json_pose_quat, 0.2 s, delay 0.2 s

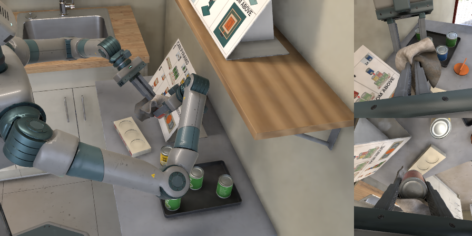R 597 -34 229, -16 60 -78, -92 -37 -10, 57. L 576 0 259, 41 -67 -62, -90 -42 -14, 9. Base. Camera 7 -1086 1225, 40 64 -65, 87 -49 6
{"right": {"position": [0.597, -0.034, 0.229], "rotation": [0.223, -0.791, 0.515, 0.244], "gripper": 0.057}, "left": {"position": [0.576, 0.000, 0.259], "rotation": [0.179, 0.741, -0.509, 0.399], "gripper": 0.009}, "base": [0.000, 0.000, 0.000]}

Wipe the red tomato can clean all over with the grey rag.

{"right": {"position": [0.596, -0.031, 0.230], "rotation": [0.224, -0.791, 0.513, 0.247], "gripper": 0.047}, "left": {"position": [0.583, -0.026, 0.293], "rotation": [0.147, 0.765, -0.518, 0.353], "gripper": 0.006}}
